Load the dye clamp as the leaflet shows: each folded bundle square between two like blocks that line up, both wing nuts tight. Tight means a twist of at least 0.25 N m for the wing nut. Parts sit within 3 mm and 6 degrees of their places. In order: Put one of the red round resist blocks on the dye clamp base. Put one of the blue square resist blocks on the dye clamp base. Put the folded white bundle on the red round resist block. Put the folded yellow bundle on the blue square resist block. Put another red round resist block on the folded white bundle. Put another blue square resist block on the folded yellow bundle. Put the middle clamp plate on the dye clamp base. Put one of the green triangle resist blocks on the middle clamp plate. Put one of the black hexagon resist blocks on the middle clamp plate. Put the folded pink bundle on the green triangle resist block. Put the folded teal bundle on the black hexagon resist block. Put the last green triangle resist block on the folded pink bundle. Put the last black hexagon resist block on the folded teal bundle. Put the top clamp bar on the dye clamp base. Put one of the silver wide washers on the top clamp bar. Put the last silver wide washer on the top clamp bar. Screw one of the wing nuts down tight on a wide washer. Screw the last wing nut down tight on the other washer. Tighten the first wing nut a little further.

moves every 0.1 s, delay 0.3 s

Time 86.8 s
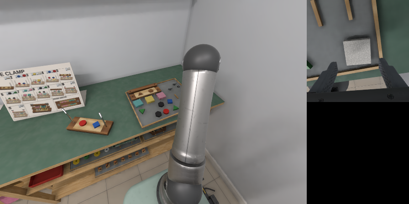C546 R566642398500600500595500532072e530541327

hold
hold
hold
R500500500500500500480
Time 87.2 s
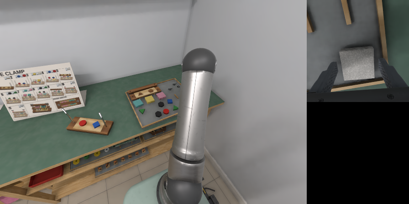C546 R566652399500600500595500532072e531545331

hold
hold
hold
R500495500
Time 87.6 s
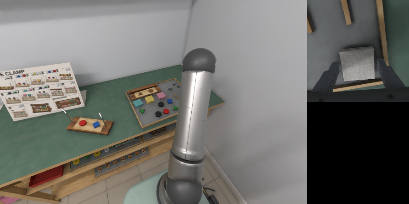C546 R566652399500600500595500532057e531545331

R500487500500500500492
R500478500
R500472500
R500472500
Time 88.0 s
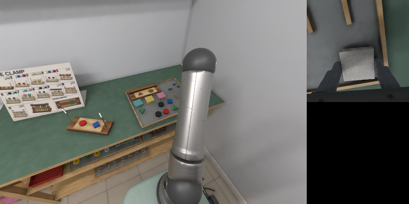C546 R565650399500600500595500532057e531544330

R500479500
R500488500
hold
R500499500
